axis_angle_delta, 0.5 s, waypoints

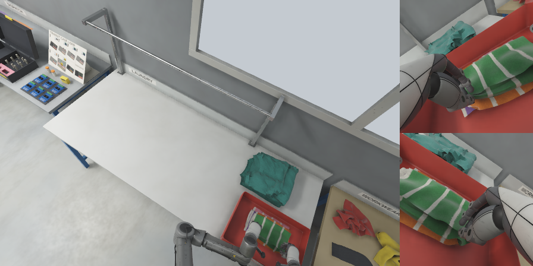R 586 -129 72, 12 10 -99, 99 -2 12, 4, tips 17 41 134, 24 61 134, 6 61 135, -11 60 131. L 590 57 73, 12 -11 -99, -99 2 -12, 5, tips 17 -40 135, 25 -61 135, 7 -61 135, -11 -60 131. Base. Camera 188 380 1461, 51 18 -84, 49 -86 11

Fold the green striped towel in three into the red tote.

right position: -1.9 0.0 0.1; gripper: 1.4; thumb: 0.0 -0.4 0.1; index: 0.1 0.4 0.1; middle: 0.0 0.3 0.0; ring: 0.0 0.5 0.0
left position: -1.9 0.1 -0.1; rotation: 0.71 0.67 0.22 0.1; gripper: 1.4; thumb: -0.1 0.4 0.0; index: 0.0 -0.3 0.0; middle: -0.1 -0.4 0.0; ring: 0.0 -0.5 0.0
